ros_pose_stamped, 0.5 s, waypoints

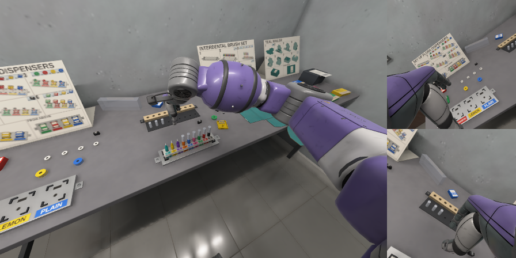R 565 -127 124, 3 0 -100, 100 -1 3, 15, tips 15 25 125, 15 68 125, 6 43 72, -10 40 65. L 379 358 322, 0 0 -100, -100 0 0, 96, tips 15 12 123, 21 -106 124, 4 -106 125, -13 -107 122. Base. Head -25 45. Camera 184 -35 442, 64 -31 -70, -43 -90 0
right_pose: {position: {x: 0.5650, y: -0.1271, z: 0.1237}, orientation: {x: 0.711, y: 0.703, z: 0.009, w: 0.010}}
right_gripper: {position: 0.0152}
right_thumb: {thumb_x: 0.0152, thumb_y: 0.0252, thumb_z: 0.1246}
right_index: {index_x: 0.0150, index_y: 0.0677, index_z: 0.1253}
right_middle: {middle_x: 0.0062, middle_y: 0.0432, middle_z: 0.0721}
right_ring: {ring_x: -0.0097, ring_y: 0.0402, ring_z: 0.0649}
left_pose: {position: {x: 0.3789, y: 0.3584, z: 0.3223}, orientation: {x: -0.707, y: 0.707, z: 0.000, w: 0.000}}
left_gripper: {position: 0.0960}
left_thumb: {thumb_x: 0.0151, thumb_y: 0.0120, thumb_z: 0.1231}
left_index: {index_x: 0.0211, index_y: -0.1057, index_z: 0.1242}
left_middle: {middle_x: 0.0040, middle_y: -0.1062, middle_z: 0.1253}
left_ring: {ring_x: -0.0125, ring_y: -0.1069, ring_z: 0.1215}
base: {forward: 0.0000, left: 0.0000, turn_left: 0.000}
head: {pan: -0.445, tilt: 0.778}

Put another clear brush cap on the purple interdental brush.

right_pose: {position: {x: 0.6756, y: -0.1065, z: 0.0877}, orientation: {x: 0.711, y: 0.703, z: 0.016, w: 0.019}}
right_gripper: {position: 0.0155}
right_thumb: {thumb_x: 0.0153, thumb_y: 0.0255, thumb_z: 0.1247}
right_index: {index_x: 0.0149, index_y: 0.0670, index_z: 0.1253}
right_middle: {middle_x: 0.0062, middle_y: 0.0432, middle_z: 0.0741}
right_ring: {ring_x: -0.0098, ring_y: 0.0402, ring_z: 0.0654}
left_pose: {position: {x: 0.3791, y: 0.3584, z: 0.3224}, orientation: {x: -0.707, y: 0.707, z: 0.000, w: 0.000}}
base: {forward: 0.0000, left: -0.0003, turn_left: 0.000}
head: {pan: -0.443, tilt: 0.777}
